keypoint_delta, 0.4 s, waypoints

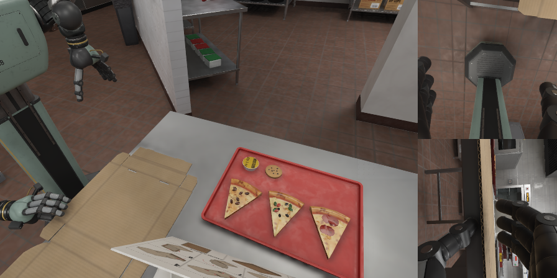R -464 641 392, 100 6 2, 6 -100 0, 22, tips 0 -20 145, 23 19 147, 0 19 147, -23 19 147. L -418 416 754, 0 100 0, -38 0 -92, 126, tips 0 76 145, 23 -74 147, 0 -74 147, -23 -74 147. Base. Camera 1526, -2 67 74, 100 3 0

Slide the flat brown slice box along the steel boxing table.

R500500500501485500499515500t500508500i500492500m500492500r500492500 L500500500500500500500500500
